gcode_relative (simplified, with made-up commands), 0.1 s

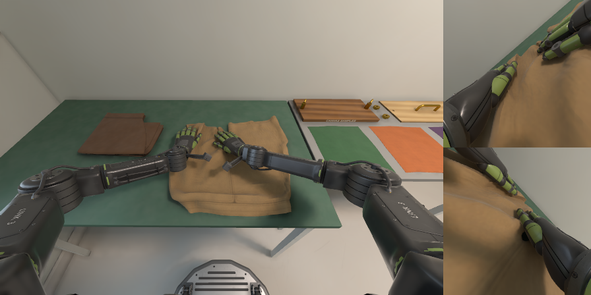R 593 -26 716, 29 15 -95, 82 47 33, 30, tips 56 104 74, 27 144 96, 4 155 100, -18 145 97, -40 123 85. L 609 135 726, 36 0 -93, -93 0 -36, 30, tips 55 -104 74, 27 -143 97, 4 -154 101, -18 -145 97, -40 -123 85. Base. Head 0 48. Camera 101 0 1312, 67 0 -74, 0 -100 0

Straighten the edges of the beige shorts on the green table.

T1 G91 G1 X0.0 Y0.0 Z0.0 A0.0 B0.0 C0.0 S15.3
T1 M100 (middle) -0.1 0.0 1.0
T2 G91 G1 X0.7 Y0.1 Z-0.7
